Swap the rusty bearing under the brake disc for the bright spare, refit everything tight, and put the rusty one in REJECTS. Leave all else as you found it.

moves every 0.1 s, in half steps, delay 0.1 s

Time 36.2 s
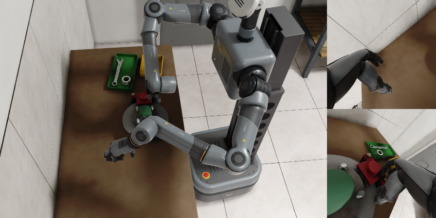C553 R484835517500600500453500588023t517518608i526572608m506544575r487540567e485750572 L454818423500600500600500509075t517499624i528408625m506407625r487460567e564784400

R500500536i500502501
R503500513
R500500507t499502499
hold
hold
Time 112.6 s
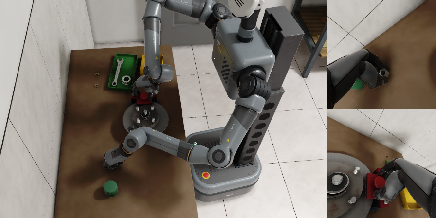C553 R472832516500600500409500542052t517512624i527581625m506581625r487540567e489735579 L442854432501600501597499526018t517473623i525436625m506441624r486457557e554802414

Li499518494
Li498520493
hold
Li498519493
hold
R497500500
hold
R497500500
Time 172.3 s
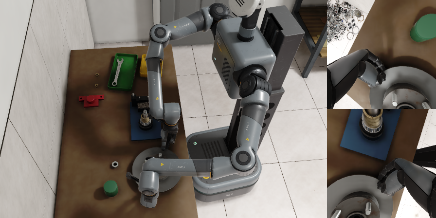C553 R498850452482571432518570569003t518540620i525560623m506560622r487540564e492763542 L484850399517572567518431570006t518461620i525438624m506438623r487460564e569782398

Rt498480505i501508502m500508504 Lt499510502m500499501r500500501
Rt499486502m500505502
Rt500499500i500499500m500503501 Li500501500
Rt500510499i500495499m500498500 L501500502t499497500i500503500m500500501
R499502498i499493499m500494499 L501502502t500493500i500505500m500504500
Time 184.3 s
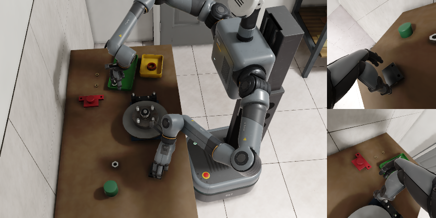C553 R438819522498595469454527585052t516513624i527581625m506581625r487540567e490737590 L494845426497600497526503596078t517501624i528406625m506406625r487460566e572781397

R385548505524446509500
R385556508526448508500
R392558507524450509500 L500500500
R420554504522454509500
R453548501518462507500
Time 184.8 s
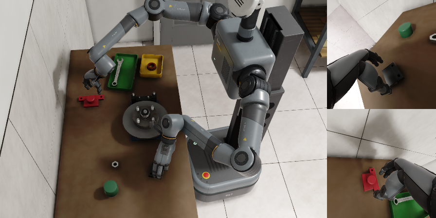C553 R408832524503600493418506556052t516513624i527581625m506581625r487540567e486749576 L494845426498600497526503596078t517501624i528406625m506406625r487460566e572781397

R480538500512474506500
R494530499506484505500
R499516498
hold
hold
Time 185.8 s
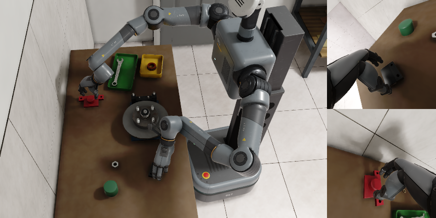C553 R403844525500600501409500541052t516513624i527581625m506581625r487540567e485758570 L493849425499600498523502597078t517501624i528406625m506406625r487460566e571782398

R500530500 L499524498
R501524502 L501518502
R503514500 L500510500
R500504500 L500504500
Le496492498
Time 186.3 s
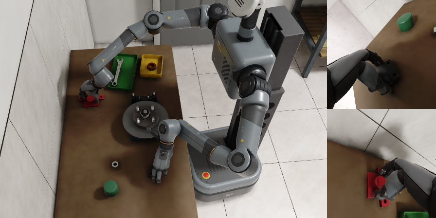C553 R403850525500600501409500541052t516513624i527581625m506581625r487540567e485763568 L493854425500600499522501598078t517501624i528406625m506406625r487460566e571785399

hold
hold
R500502500t500503500i500497500m500497500 L500502500t500498500i500502500m500503500
Rt500505500i500495500m500495500 L500504500502498499500t500496500i500504500m500505500
R500502500m500495500 Li500504500
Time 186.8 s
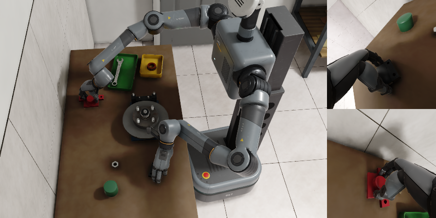C553 R403851525500600501409500541049t516514624i527580625m506580625r487540567e485763568 L493854425500600499522501598076t517500624i528407625m506407625r487460566e570784399

Rt500504500i499495500m500495500 Lt500496500i500504500m500505500
Rt500504500i499494500m500495500 Lt500496500i500504500m500505500
Rt500504500i499494500m500495500 Li500504500m500505500
Rt500499500i499494500m500495500 Lt500496500i500504500m500500499
Ri500499500m500495500 Lt500501500i500505500m500499500
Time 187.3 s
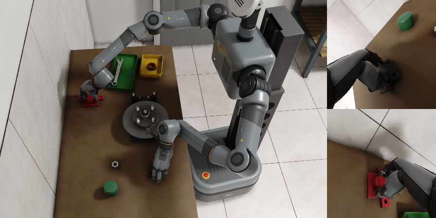C553 R403851525500600501409500541038t516518624i526573625m506572625r487540567e486764568 L493855425500600500521500598066t517495624i527413625m506413625r487460566e570785399

Rt501510499i500495499m500496499r500500499 Lt500494500i500503500m500504499
Rt503529493i499487496m500490496r500500497 Lt501475498i499511499m500513498r500500498
Rt505543484i498479493m500483492 Lt503458492i499519498m500521496r500500497
Rt505545481i498477492m500481491r500500497 Lt504453489i498522497m500522495
Rt506545481i498475492m500479491r500500497 L500496500500502500500t504452488i498524497m500524495r500500497
Rr500500497 L500478503500508500500m500525494r500500497
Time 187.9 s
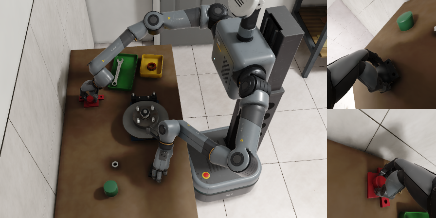C553 R403851525500600501409500541033t516521623i526571625m506570624r487540564e486764568 L493855425500600500521500598062t516493624i527415625m506414624r487460564e570785399

Rr500500497 L497456512500516500500i498525496
Rt506544481r500500497 L490434540500526500500t506453488r500500497
L484420568500534500500
R498500501r500501497 L478420587500538500500
L477424595500538500500r500499498e453492511
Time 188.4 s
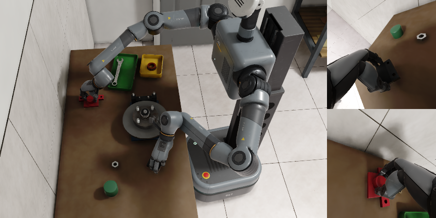C553 R403851525500600501409500541032t516521624i526571625m506570624r487540559e486764568 L491842433500600500539500592061t516493624i527415625m506415624r487459560e569780398

L477428598500536500500e444492515
Rr500501499 L477430598500536500500
L477432598502540499500r500499498
L477438598503544500500
L476454607501544502500e434496538
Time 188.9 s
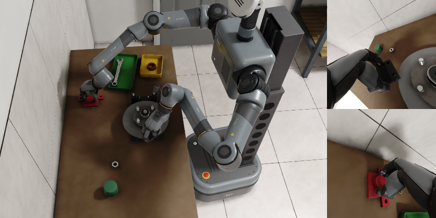C553 R402851525500600501409500541032t516521624i526571625m506570624r487542557e486764568 L485823459500600499569500572061t516493624i527415625m506415624r487458558e554779403

L475472615500540500500e425500550
L473484619500540500500e425504560
L473492619503540500500e433504561
L474496618503538500500e439502565
L473500613501536502500e444500565
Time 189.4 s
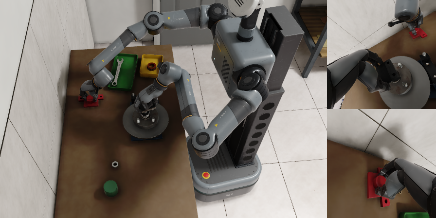C553 R402851525500600501409500541032t516522624i526571625m506570624r487542557e486764568 L478816490500600499592500540061t516493624i527415625m506415624r486458556e535780417

L479516591501536502500e465504547
L486534564503536500500e485506524
L493552530503524500500
L498560507
L500560497
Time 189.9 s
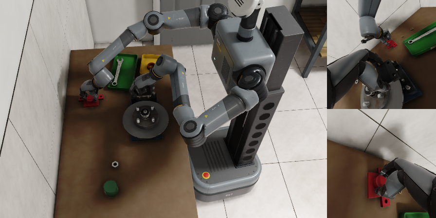C553 R402851525500600501409500541032t516522624i526571625m506570624r487542557e486764568 L473822512500600499600500510061t516493624i527415625m506415624r486458556e526781428

L500550497
L500536497
L500524497
L502512499
Lt507453487r500499500
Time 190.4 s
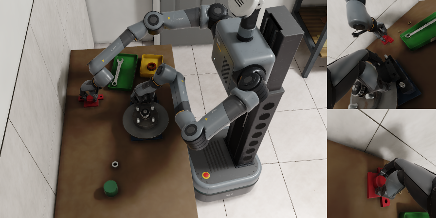C553 R402851525500600501409500541032t515522624i526571625m506570624r487542557e486764568 L473835512500600499600500510061t516493624i527415625m506415624r486458556e529787428

L500498500
hold
hold
hold
L502500499
L503504498
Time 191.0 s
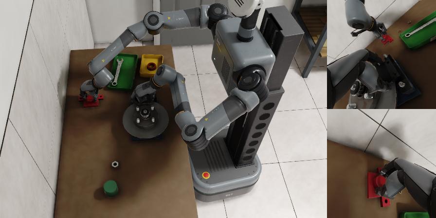C553 R402851525500600501409500541032t515522624i526571625m506570624r487542557e486764568 L473836512500600500600500510061t518493624i527415625m506415624r486457556e529787428

L503508498t503453488
L502508499
Rt508543481r500501500 L500508500
L502510499e498498501
L502510499
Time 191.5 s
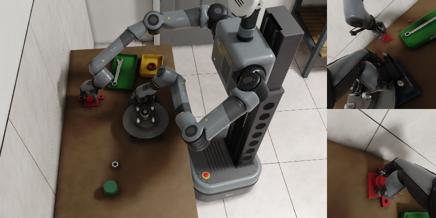C553 R402851525500600501409500541032t516522624i526571625m506570624r486542557e486764568 L473837512500600500600500510061t518493624i527415625m506415624r486457556e529788428

L502508499
L502510499
L502510499
L502512499
L502516499
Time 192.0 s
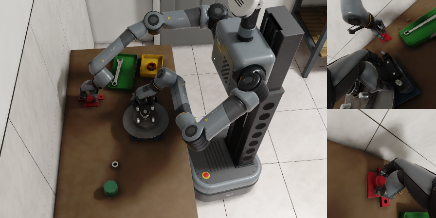C553 R402851525500600501409500541032t517522623i526571625m506570624r486543557e486764568 L473840512499600500600501510061t518493624i527415625m506415624r486457556e529788428

L502498499
hold
hold
R500500500
hold
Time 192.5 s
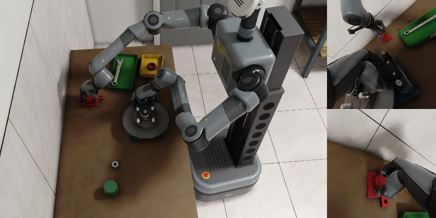C553 R402851525500600501409500541032t517521623i526571625m506570624r486543557e486764568 L473840512500600500600500510061t517493624i527415625m506415624r486457556e529789428

hold
Lt501470496i499515499m500515498
Lt500495500i500503500m500503500
L500498497t500501500i500499500m500499500
L502496499t500501500i500499500m500499500
L502496499t500501500i500498500m500498500
L500490500t500502500i500498500m500498500
L500472500t500507499i501493500m500493500r500501503
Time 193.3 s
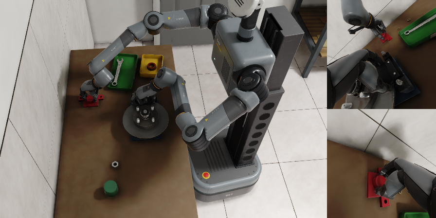C553 R402851525500600501409500541032t517522623i526571625m506570624r486543557e486764568 L473839511500600500600500510067t518496624i527412625m506412625r486457556e529788428

L500452500t500508499i501491500m500490500r500502506
Rt505543482 L500436500t499505500i501494500m500494500r500503506
L499428496t499501500i500499500m500499500r500502507e490466493
L488428471500496500500t500498501i500502500m500502500
R502496499 L477434440500494500500
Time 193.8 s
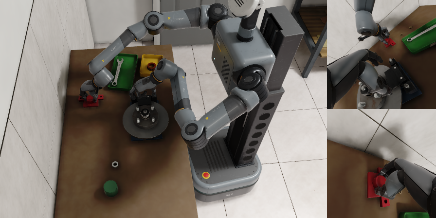C553 R402851525500600501409500541032t516522623i526571625m506570624r486543557e486764568 L473824511500600500599500510081t517503623i528405625m506405625r487460564e528783427

R506476498 L468458412499494498500r500500502
R516450498 L459484390499494498500t500499500
R542422493 L457502382500494500500e554480439
R577404489 L460510379501492502500e554482446
R599406485 L462524385500492503500e550490457
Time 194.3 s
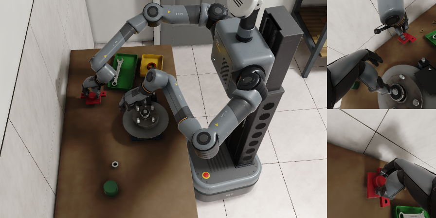C553 R409841524500600501409500541032t516522623i526571625m506570624r486543557e485756573 L462818484500600500599500516078t517500624i528406625m506406625r487460567e537776413

R606416484 L463540390498494501500
R611426483 L462556391500494500500
R612432485 L464562397500492500500
R616440484 L465566398498492501500
R621446483 L466564403498494501500
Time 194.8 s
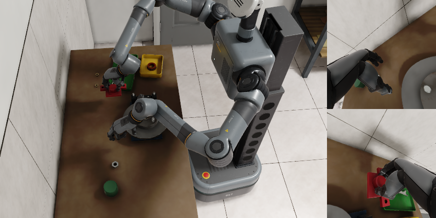C553 R438822520500600501409499541032t516522623i526571625m506570624r486543557e490736584 L451831454501600500597499523078t517500624i528406625m506406625r487460567e548776405

R624454481500502500500 L472556413500494503500e509510498
R622464482 L475546428
R607486486 L481534446500496500500
R584512488 L488522469
R548534494 L493510485
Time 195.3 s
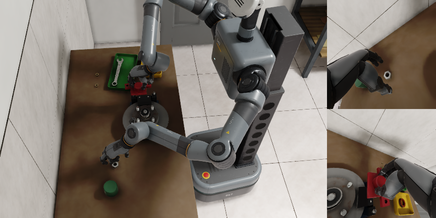C553 R469815516499600501409499541032t516522623i526571625m506570624r486543557e493727585 L444843434501600500596499527078t517500624i528406625m506406625r487460567e550779405

R516544498e490516477
R500536500e492516483
R500522500e496510488
R503508500
hold
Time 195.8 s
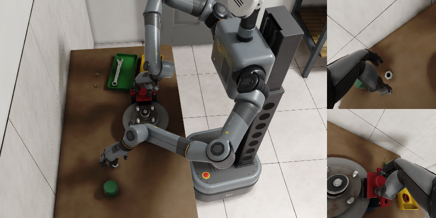C553 R473825516500600501409499541032t516522623i526571625m506570624r486543557e490731580 L444844433500600500596500527078t517500624i528406625m506406625r487460567e550780405

hold
hold
R500496500
R500500500502500499500
R502502499
R503504500
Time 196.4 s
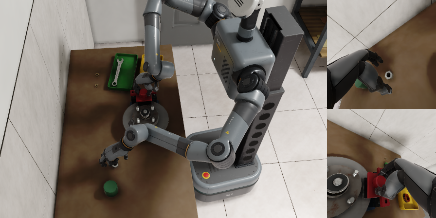C553 R473826515500600501409500541032t516522623i526571625m506570624r486543557e490731579 L444844433500600500596500527078t517500624i528406625m506406625r487460567e550780405

R503504500
R500506500
R500506500
R503506500
R503504500
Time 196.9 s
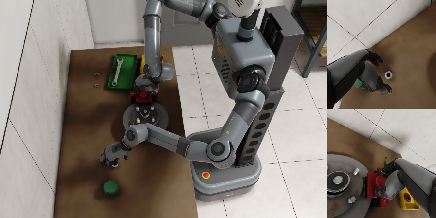C553 R473829515500600501409500541032t516522623i526571625m506570624r486543557e490733578 L444844433500600500596500527078t517500624i528406625m506406625r487460567e550780405

R500504500
R500506500
R501506502
R501504502
R502504499
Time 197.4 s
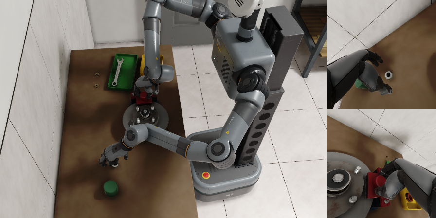C553 R473832516500600501409500541032t516522623i526571625m506570624r486543557e489734577 L444844433500600500596500527078t517500624i528406625m506406625r487460567e550780405

R502504499
R501506502
R501510502500498500500
R501514502
R500496500
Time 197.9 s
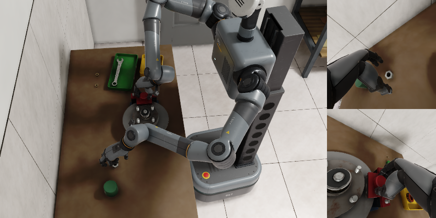C553 R473833515499600501409499541032t516521623i526571625m506570624r486543557e489735577 L444844433500600500596500527078t517500624i528406625m506406625r487460567e550780405

hold
hold
R500496500500500500500
hold
hold
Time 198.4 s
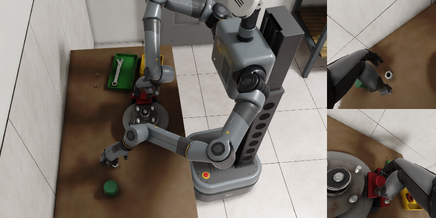C553 R473832515500600502409499541032t516521623i526571625m506570624r486543557e489735577 L444844433500600500596500527078t517500624i528406625m506406625r487460567e550780405

R500500500t503523494i499487497m500489496 L496518501t500495500i499506500m500505500
Rt500501500i500499500m500499500 L492536503500502500500t500489500i499512500m500511500
R500498500t500499500i500501500m500501500 L494540502t500489500i499512500m500512500
R502496499t500499500i500502500m500502500 L497532500t500489500i499511500m500512500
R503496500t500500499i500502500m500502500 L500518500t500492500i500505500m500505500
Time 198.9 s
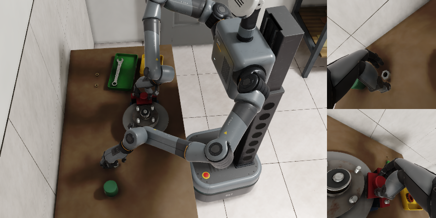C553 R473832515500600502409499541037t516518624i526572625m506571625r486543557e489735577 L442851433500600500596500526057t517491624i527418625m506417625r487460567e549783407

R501490502t500499500i500503500m500502500 L501506502t500497500i500504500m500505500
R501470502t500493500i501508500m500508500r500498504 Lt500498500
R495452504t501490500i501508500m500510500r500498506 Lt500498500i500503500
R472450526500504500500t501494500i500505500m500506500r500498507 Lt500486498i499508499m500507498r500500498
R446458551500506500500t501499500r500499505 Lt500499500i500501500m500501500r500499500
